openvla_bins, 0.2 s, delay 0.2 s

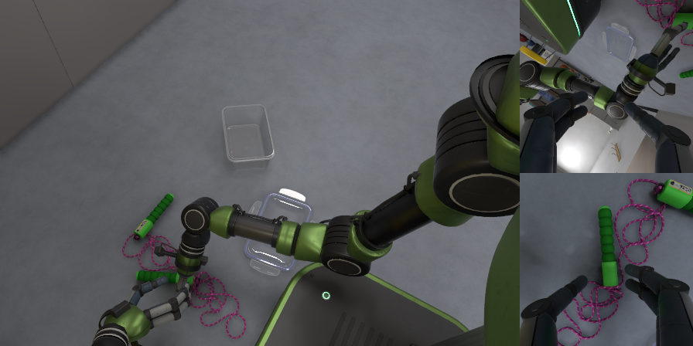R -214 270 1061, -32 50 81, 5 -84 54, 51, tips 0 -35 145, 12 34 147, -12 34 147. L -180 236 805, 58 -37 73, -81 -14 58, 51, tips 0 35 146, 12 -34 147, -12 -34 147. Camera 1145, 7 -54 -84

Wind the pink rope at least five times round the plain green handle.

127 136 140 128 128 128 72 128 131 128 128 125 128 128 125 128 128 128 128 128 128 128 104 128 128 128 128 128 128 128 128 128
